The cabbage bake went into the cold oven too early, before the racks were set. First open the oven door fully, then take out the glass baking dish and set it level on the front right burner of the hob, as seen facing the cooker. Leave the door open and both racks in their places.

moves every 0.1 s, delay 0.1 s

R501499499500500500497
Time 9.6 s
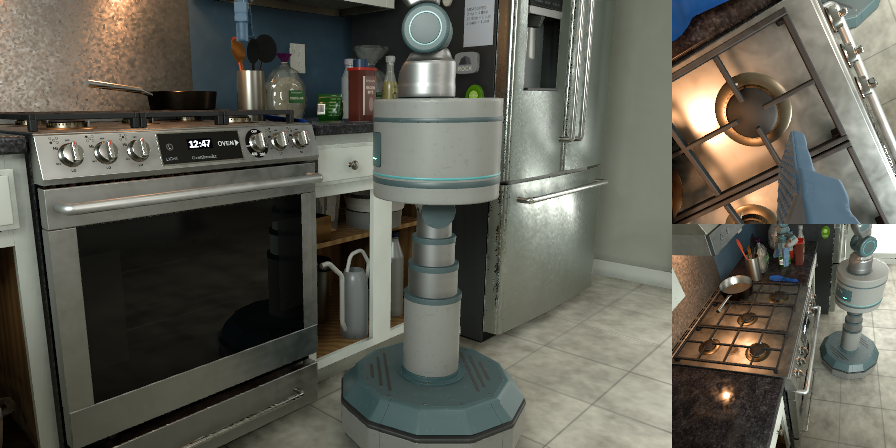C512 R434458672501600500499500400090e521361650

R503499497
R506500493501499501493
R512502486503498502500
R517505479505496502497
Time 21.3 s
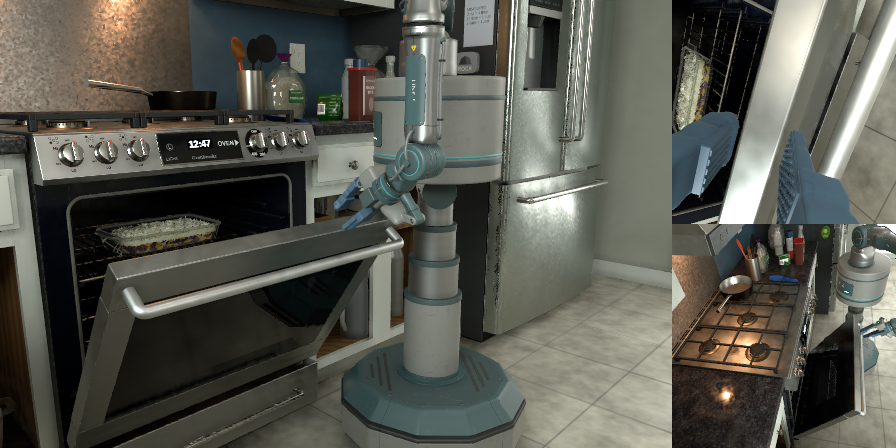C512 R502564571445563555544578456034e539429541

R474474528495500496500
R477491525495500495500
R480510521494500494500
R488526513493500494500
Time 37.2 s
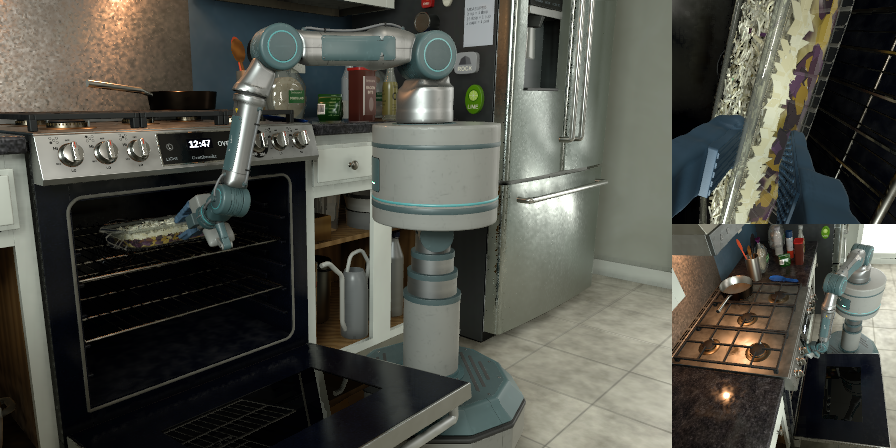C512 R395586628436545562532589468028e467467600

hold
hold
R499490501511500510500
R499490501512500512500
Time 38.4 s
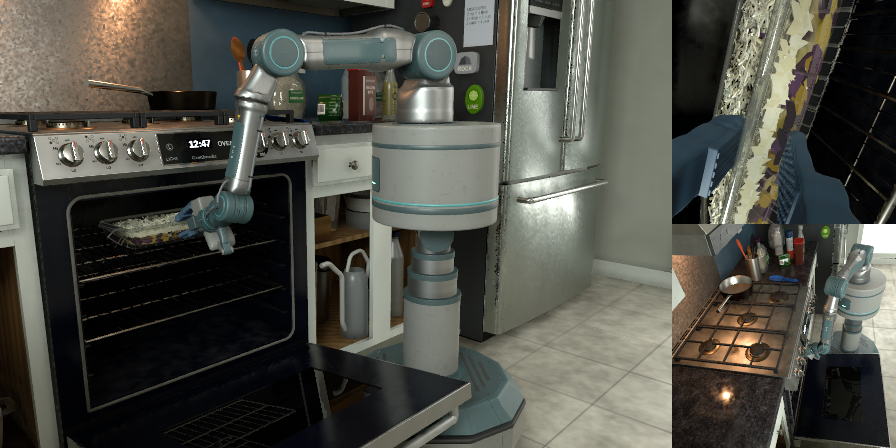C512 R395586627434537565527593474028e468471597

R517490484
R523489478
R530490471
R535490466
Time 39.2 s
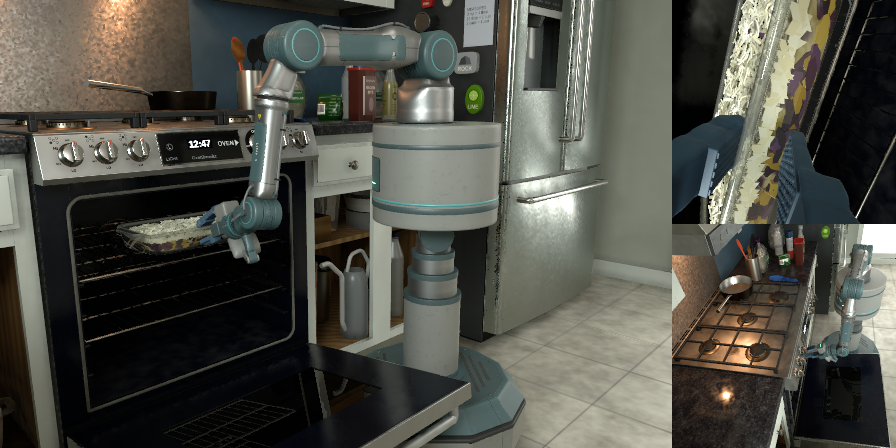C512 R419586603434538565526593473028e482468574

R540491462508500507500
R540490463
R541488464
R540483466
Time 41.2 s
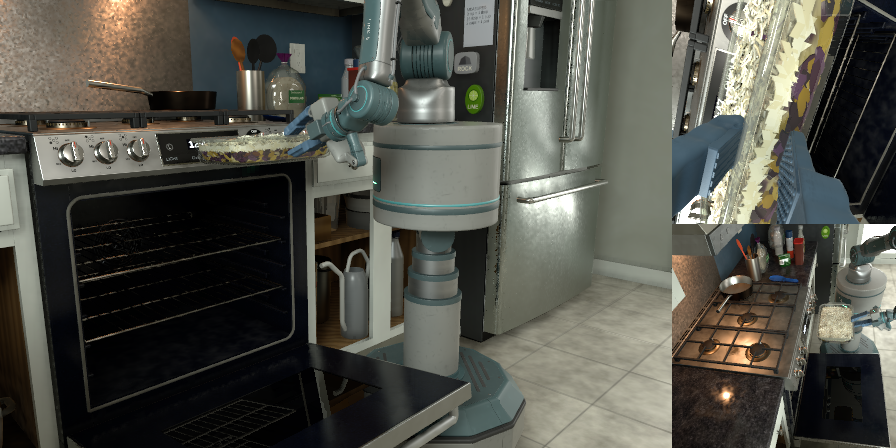C512 R476521572435539565527592473028e532405567

R500440526
R498443529
R495447532
R492454536508501508500
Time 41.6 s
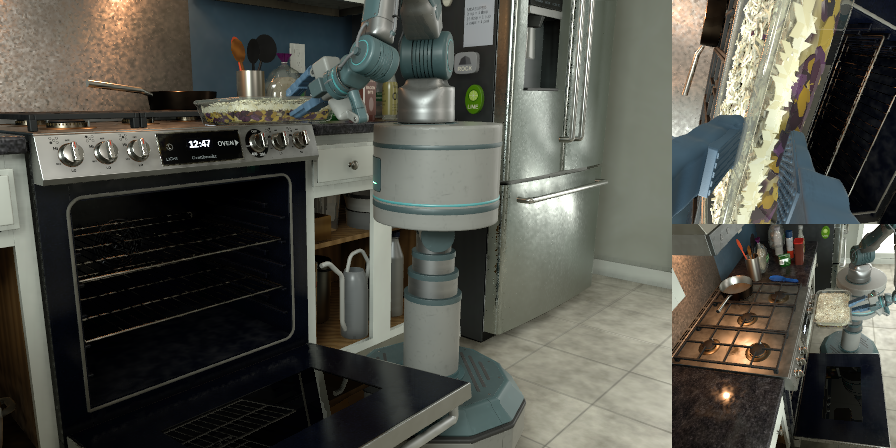C512 R475501582434539565527592473028e536389583

R488461539
R485470543
R482478547
R480485550
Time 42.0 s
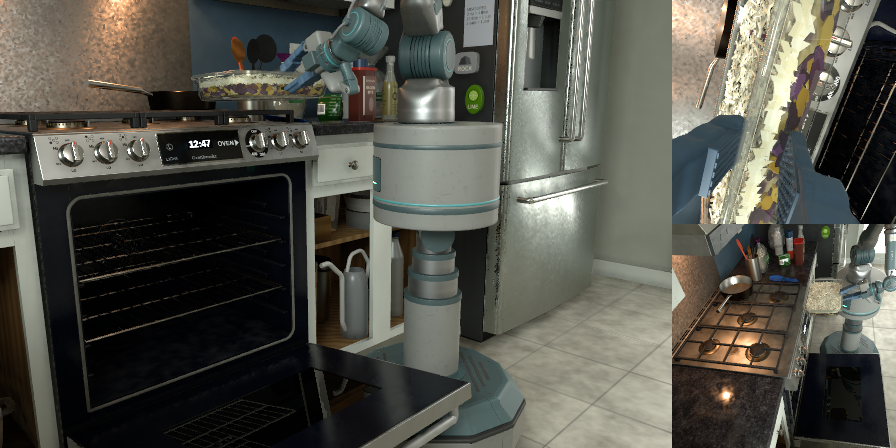C512 R470489598434539565528592473028e536381599

R478490552
R477492552
R477493553
R477492553
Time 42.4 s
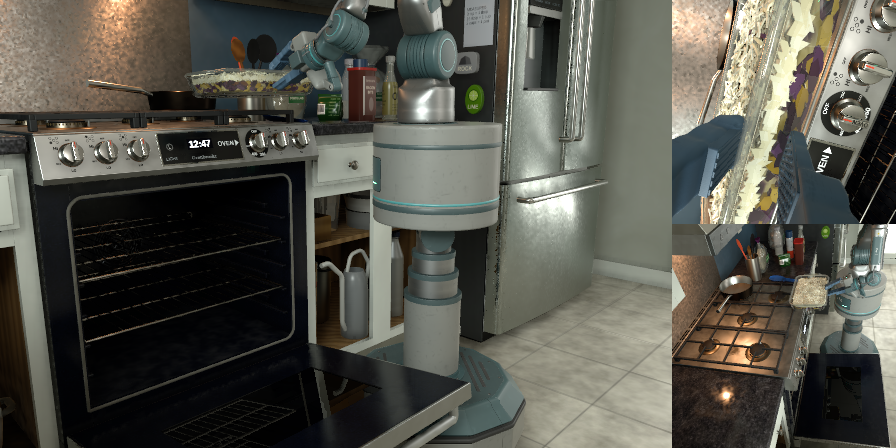C512 R460489619434539564528592472028e531378609

R478492553
R477491552
R477491552
R477492552
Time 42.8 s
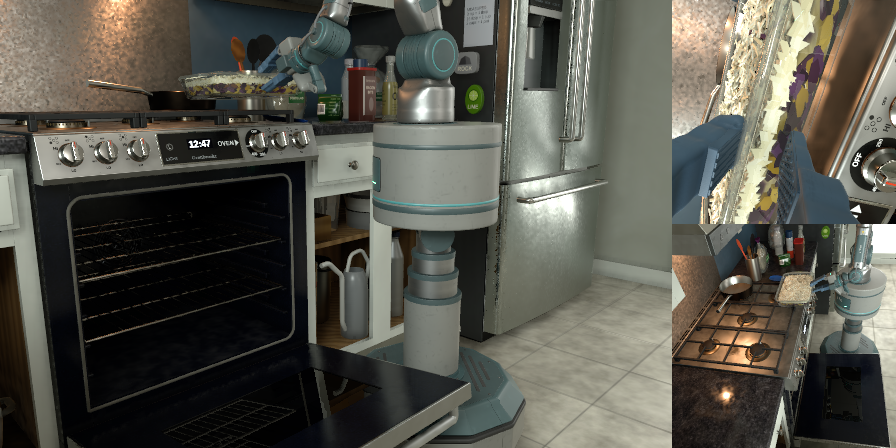C512 R450490640434539564528592473028e526377620

R478493550
R480495544
R483498536
R487502526507502508500
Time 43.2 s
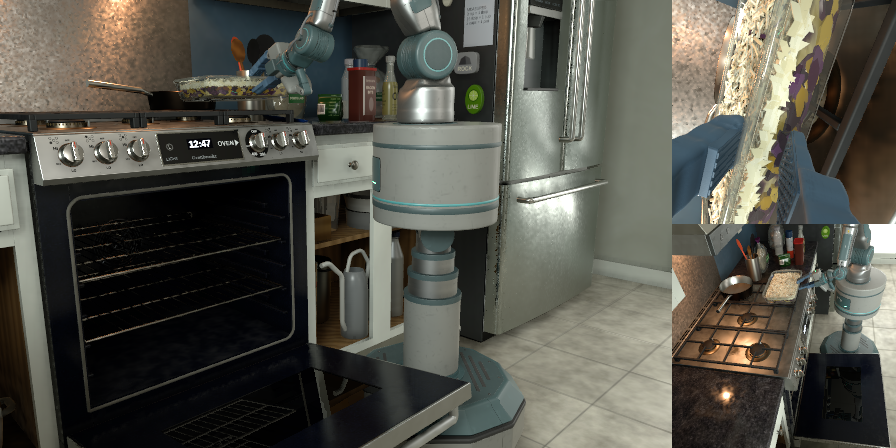C512 R442491659434539564528592473028e519378628

R491505518506502507500
R495506510505501506500
R497506505505501506500
R499505501505501505500
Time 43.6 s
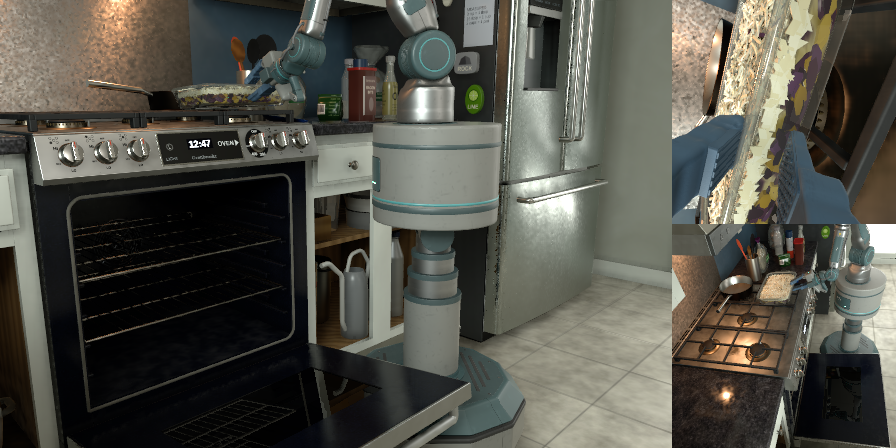C512 R439497666435541564529591471028e512381630

R500504499503501502500
R500502500501500501500
R500502501
R500502501501500501500
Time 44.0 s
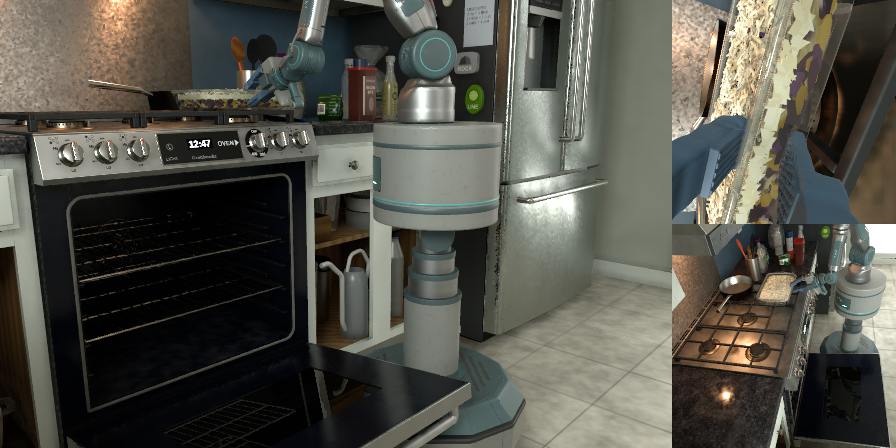C512 R438499666435540565528592471027e509383629

hold
hold
R500506502494500494538
hold
hold
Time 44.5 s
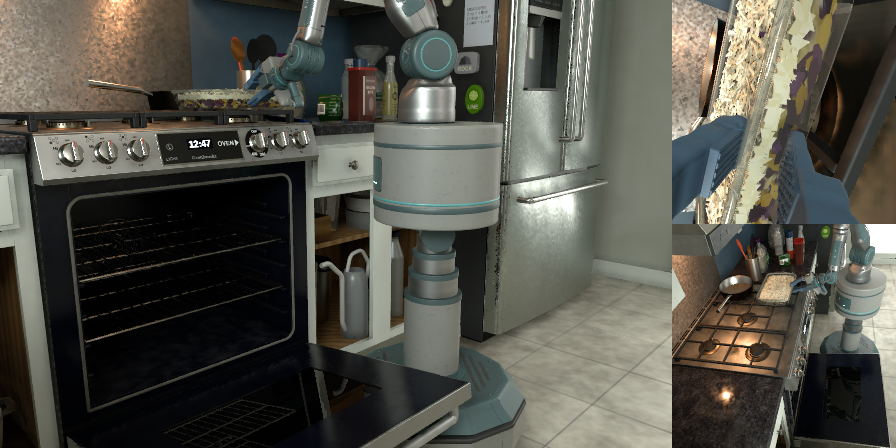C512 R438499666438546563532589467026e513381631

hold
hold
R502498500
hold
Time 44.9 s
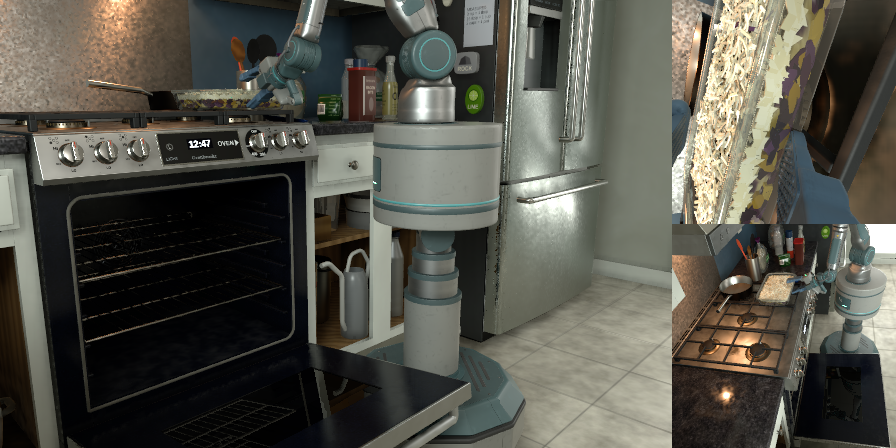C512 R438501666438547563533588467065e511382631

R504498498
R507497495
R511495489
R513492484
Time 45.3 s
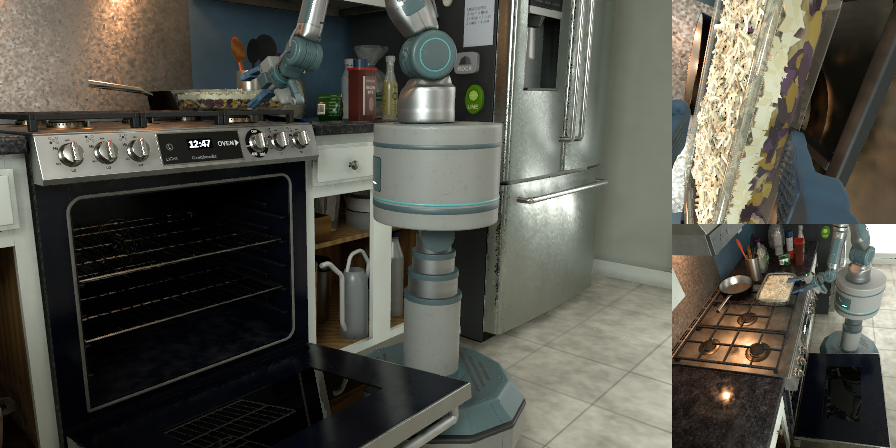C512 R439500665438547563533588467065e513381630

R512486479
R510480476
R507475472
R505472470
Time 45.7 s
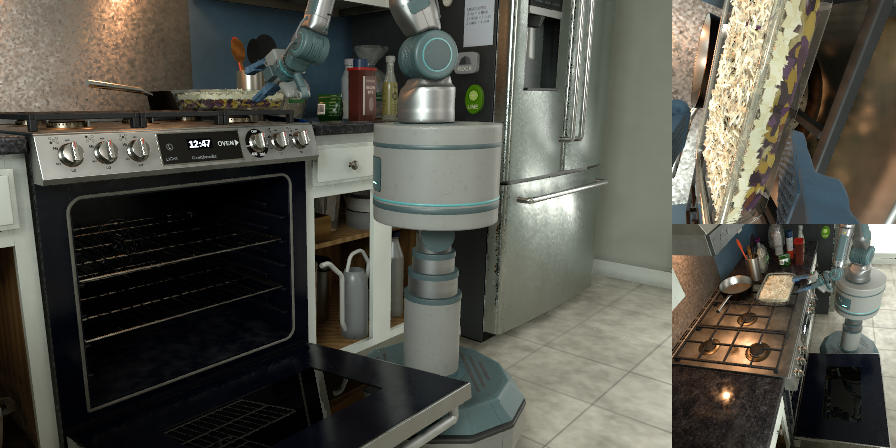C512 R444494656438546563533589467065e523377627

R503470470
R503472473
R502479480
R502486487499500500500
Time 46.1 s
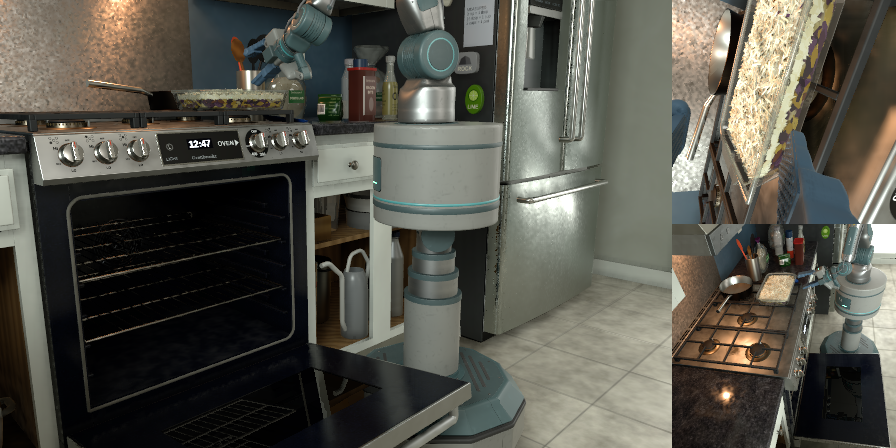C512 R445483644438546563533589467065e533373626

R501493494
hold
hold
hold
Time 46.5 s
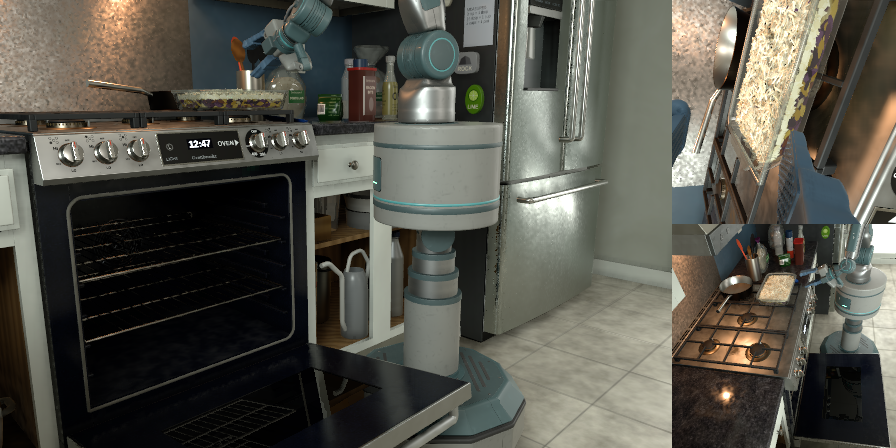C512 R445481641438547563533588466065e534373626

hold
hold
hold
hold
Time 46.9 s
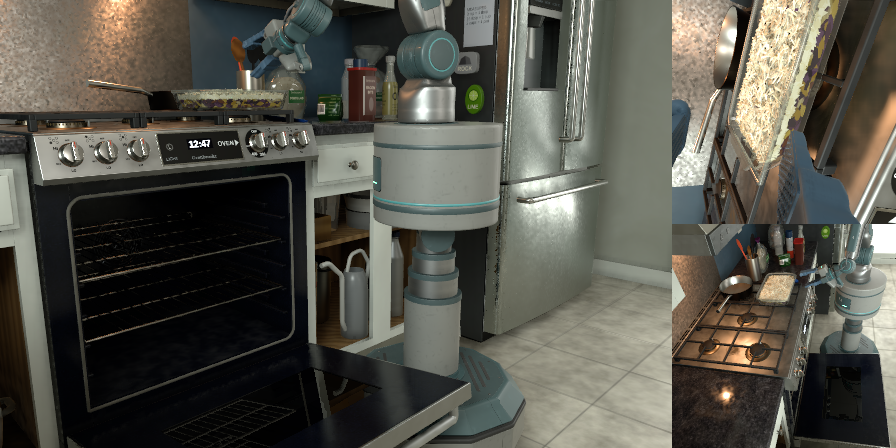C512 R445481641438547563533588466065e534373626

hold
hold
hold
hold
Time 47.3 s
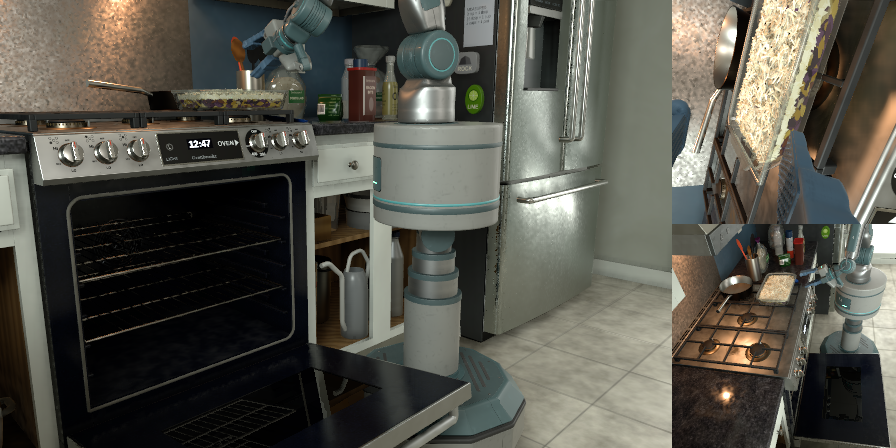C512 R445481641438547563533588466065e534373626

done
